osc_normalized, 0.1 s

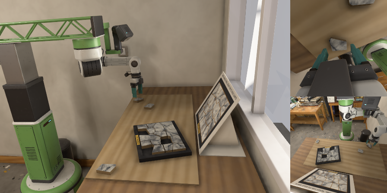R 507 337 67, 0 0 -100, -32 -95 0, 75. Base. Camera 809 -1149 605, -16 92 -35, 99 14 -7

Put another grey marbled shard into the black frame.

[0.000, 0.000, -0.032, 0.000, 0.000, 0.000, -0.60, 0.000, 0.000, 0.000]
